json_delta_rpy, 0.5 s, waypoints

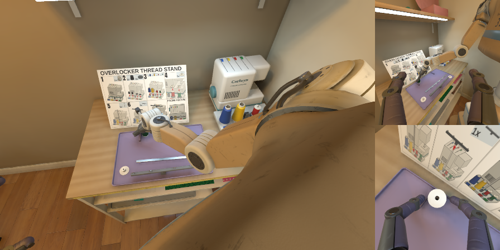R 561 -285 49, 54 -7 -84, -13 -99 0, 51, tips 0 -34 146, 0 33 147. L 346 112 392, 1 -99 -13, -100 -1 -2, 126, tips 0 75 146, 0 -74 147. Base. Head -48 52. Camera 66 -55 724, 41 -46 -79, -74 -67 0

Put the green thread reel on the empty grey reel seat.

{"right": {"position": {"x": -0.1, "y": -0.5, "z": 0.3}, "grip": 0.30, "thumb": {"thumb_x": 0.0, "thumb_y": 7.3, "thumb_z": 0.0}, "index": {"index_x": 0.0, "index_y": -6.9, "index_z": 0.0}}, "left": {"position": {"x": -0.1, "y": 0.0, "z": 0.0}}, "base": {"forward": -0.1, "left": -0.2, "turn_left": 0.0}}
